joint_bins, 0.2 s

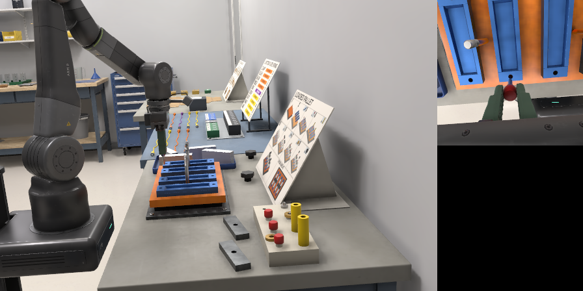R joints -48 14 111 0 54 48, 324 196 130, 0 0 -100, 0 -100 0, 19. Torso joints 455. Base. Camera 449 -1183 454, 3 97 -23, 100 -4 -6

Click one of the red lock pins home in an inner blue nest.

129 130 129 128 124 127 21 128 128 128 128
